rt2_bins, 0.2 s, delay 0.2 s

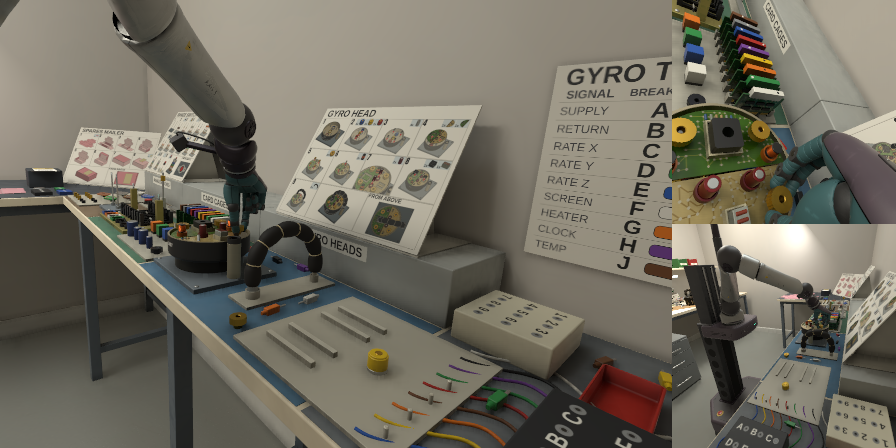R 592 81 893, 0 -1 -100, 71 70 0, 17, tips 15 29 124, 24 62 125, 6 62 125, -10 40 59, -21 40 54. Base. Camera 165 -587 1081, 72 66 -21, 68 -73 7

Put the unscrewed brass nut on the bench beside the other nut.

0 128 128 135 128 128 128 249 128 128 128 128 128 128 128 128 128 127 129 127 128 128 128 128 128 128
